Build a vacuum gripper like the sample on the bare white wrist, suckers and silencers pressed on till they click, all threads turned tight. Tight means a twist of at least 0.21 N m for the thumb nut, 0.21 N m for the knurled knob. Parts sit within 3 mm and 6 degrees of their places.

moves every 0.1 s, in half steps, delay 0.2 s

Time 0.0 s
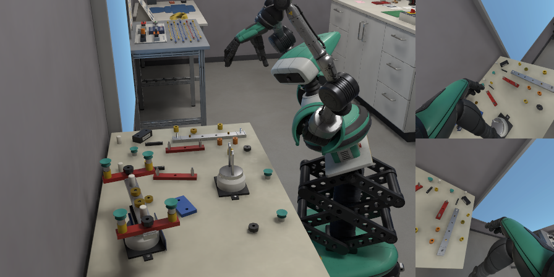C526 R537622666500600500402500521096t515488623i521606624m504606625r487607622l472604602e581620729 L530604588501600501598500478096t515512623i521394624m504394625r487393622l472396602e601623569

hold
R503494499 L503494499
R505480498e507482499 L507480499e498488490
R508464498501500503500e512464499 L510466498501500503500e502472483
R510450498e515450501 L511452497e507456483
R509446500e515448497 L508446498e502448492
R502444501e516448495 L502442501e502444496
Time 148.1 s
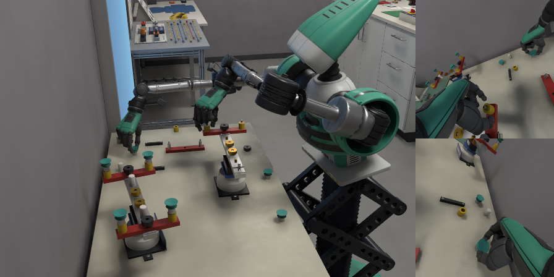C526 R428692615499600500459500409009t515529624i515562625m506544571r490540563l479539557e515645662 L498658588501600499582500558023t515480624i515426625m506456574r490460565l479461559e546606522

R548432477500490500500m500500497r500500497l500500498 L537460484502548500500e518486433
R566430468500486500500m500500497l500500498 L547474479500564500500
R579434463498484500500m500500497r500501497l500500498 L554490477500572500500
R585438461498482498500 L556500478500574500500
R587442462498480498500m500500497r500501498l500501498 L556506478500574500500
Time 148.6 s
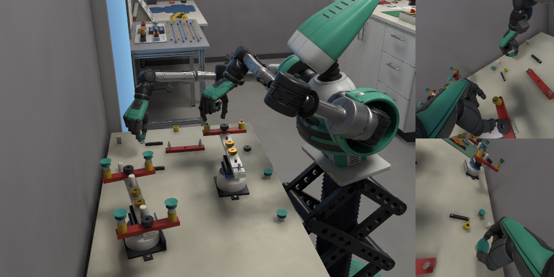C526 R439677611499600500467500406009t516529624i516562625m506544566r490540559l479540553e518641670 L505649585500600499597500524031t515485625i515422625m506456574r490460566l479461559e550602510

R587442460498480498500 L554508477500576498500e532536414
R587444460498480498500 L554512475500576498500e535542418
R587444458500480498500m500501499r500501499l500501499 L554514475500576498500e537546422
R589446458500480498500 L556516478500576498500
R589446458498480500500e509480513 L554516477502576498500
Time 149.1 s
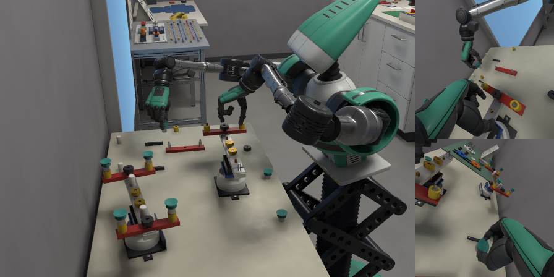C526 R461662602499600499483499401009t516529624i516562625m506544563r490541557l478541551e523638679 L520651580500600499590500457031t515485625i515422625m506456574r490460566l479461559e559610487

R589450460498480498500 L554520477502576498500
R589450460498480498500 L554524477500576498500
R587452458498480498500 L553526479500576498500
R579462461498482498500 L553530479500576496500
R566474468500486498500 L554538477500574496500e511546489
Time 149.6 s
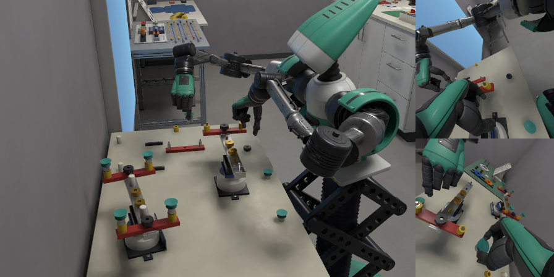C526 R485649592499600498501498400009t516529624i516562625m506545562r490542556l478542551e524634682 L535656575499600500543500410031t515485625i515422625m506456574r490460566l479461559e568624474

R543496479500490498500 L552558477498572498500e509546493
R525512490 L547576481498566498500e504550496
R510514497 L533586488498546496500e502550500
R502506500 L516586495500524498500e506544498
L506568498500510500500e508530499
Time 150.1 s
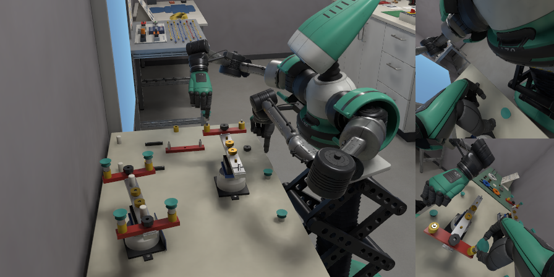C526 R498646587500600498510498401009t516529624i516562625m506545562r490542556l478542551e524633681 L548670570500600500482500402031t515485625i515422625m506456574r490460566l479461559e571637471

L502548498
L500524500
hold
hold
L500498500
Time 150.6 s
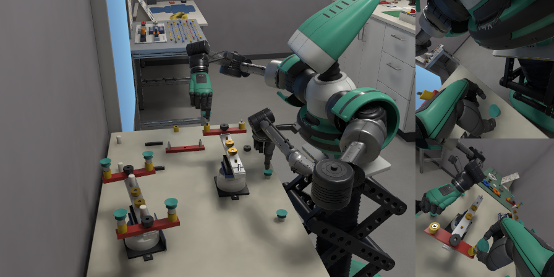C526 R498647587500600498510498401009t516529624i516562625m506545562r490542556l478542551e524633681 L549684570501600500475501403031t515485625i515422625m506456574r490460566l479461559e573644470

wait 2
R502502500
R500506502498500502500
R500510502
R502512502
R502512502498500500500
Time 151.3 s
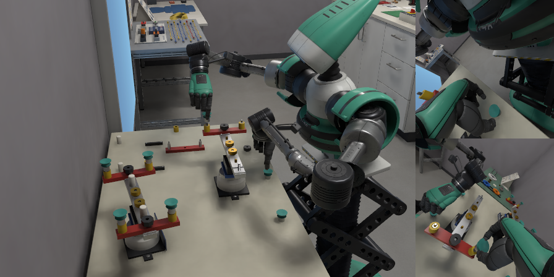C526 R498647587500600497510497401009t516529624i516562625m506545562r490542556l478542551e525633682 L549684570501600500475501403031t515485625i515422625m506456574r490460566l479461559e573644470

R500510500
R500510500
R500512500
R500512500
R500516500
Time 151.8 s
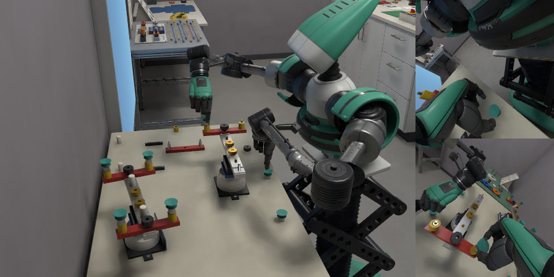C526 R498650587499600496510496401009t516529624i516562625m506545562r490542556l478542551e526635683 L549684570501600500475501403031t515485625i515422625m506456574r490460566l479461559e573644470

R500520500
R500524500
R498500500500500500500
hold
hold
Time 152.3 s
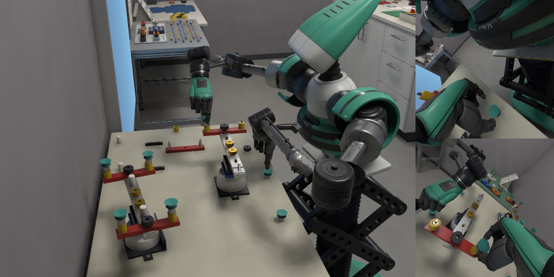C526 R498651587499600495510495401009t515530624i516562625m506545562r490542556l478542551e526635683 L549684570501600500475501403031t515485625i515422625m506456574r490460566l479461559e573644470

hold
hold
R500500500
R500500500502498498500
R502496500
